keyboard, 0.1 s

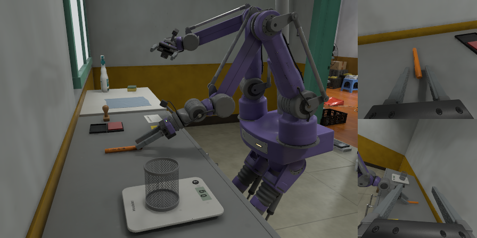R -70 68 1146, -13 12 -98, -93 -37 8, 80. L -146 370 889, -86 48 -15, -17 0 98, 42. Camera 1246, 0 30 95, 100 0 0

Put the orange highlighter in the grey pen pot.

L> a1 f3
